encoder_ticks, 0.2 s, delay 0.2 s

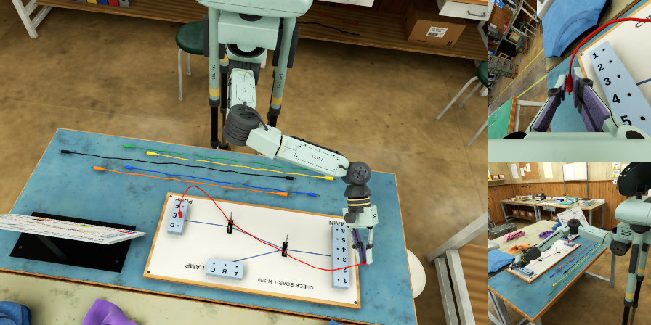R joints 0 105 -103 89 46 -65 -42, 837 442 892, 81 25 -54, -19 -75 -63, 10. Torso joints 589. Base. Camera 1247 90 1860, -58 -3 -82, -14 99 5
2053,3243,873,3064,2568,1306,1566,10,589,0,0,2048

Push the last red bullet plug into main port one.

2154,3286,761,3187,2263,1419,1495,0,590,0,0,2048
